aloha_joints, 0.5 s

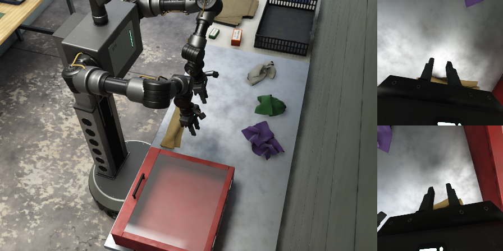R joints 104 9 -124 109 -58 -11 13, 511 -102 131, 25 0 -97, -10 -99 -3, 30. L joints 106 7 -127 115 -57 -13 24, 484 104 130, 25 1 -97, 17 -98 3, 30. Torso joints 841. Base. Camera 928 -1167 1545, -25 59 -77, 93 36 -3
[1.846, 0.124, -2.211, 2.009, -0.986, -0.232, 0.411, 0.27, 1.809, 0.166, -2.162, 1.911, -1.005, -0.199, 0.225, 0.27, 0.841, 0.000, 0.000, 0.000]

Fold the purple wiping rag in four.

[1.855, 0.137, -2.216, 2.001, -0.974, -0.232, 0.335, 0.27, 1.817, 0.168, -2.166, 1.890, -0.993, -0.192, 0.153, 0.27, 0.839, 0.000, 0.000, 0.000]
